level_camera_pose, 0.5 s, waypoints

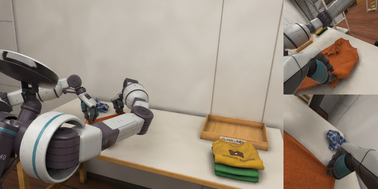R -141 662 1699, 11 99 12, -77 1 64, 0, tips 22 47 154, 30 64 155, 6 60 154. L -306 626 1468, 0 100 0, -91 0 41, 0, tips 22 -47 154, 31 -67 155, 6 -63 155. Base. Camera 1487, 1 30 96, 100 -3 0
R465665675511599512423501564000t500500500i500500500m500500500 L423657617500600500409500541000t500500500i500500500m500500500 B500500500

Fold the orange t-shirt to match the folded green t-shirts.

R466663674507599515422495563001t501512496i500490496m500497498 L414652612500600500409500541000t502476491i499515494m501509495 B500499500
